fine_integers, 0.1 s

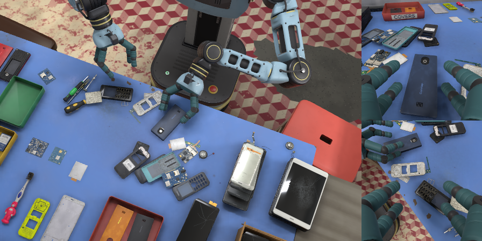R 527 -132 892, 35 46 -82, 79 -61 -1, 60, tips 19 -38 131, 19 38 131, -19 38 131, -19 -37 131. L 568 63 800, 88 -18 -44, -21 -98 0, 61, tips 19 39 131, 19 -38 131, -19 -38 131, -19 38 131. Camera 1030 204 1867, -38 -10 -92, -36 93 5
52679,-13179,89228,-24841,-12099,-7774,5956,1857,-3781,13101,1857,3795,13093,-1857,3755,13139,-1857,-3747,13124,56814,6279,80014,25644,-2695,15984,6076,1857,3855,13144,1857,-3841,13138,-1857,-3793,13106,-1857,3818,13100

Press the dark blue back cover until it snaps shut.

52672,-13164,89238,-24841,-12100,-7771,6000,1857,-3755,13093,1857,3766,13080,-1857,3755,13138,-1857,-3780,13125,56801,6257,80661,25628,-2690,15994,6067,1857,3862,13140,1857,-3855,13130,-1857,-3828,13108,-1857,3858,13101
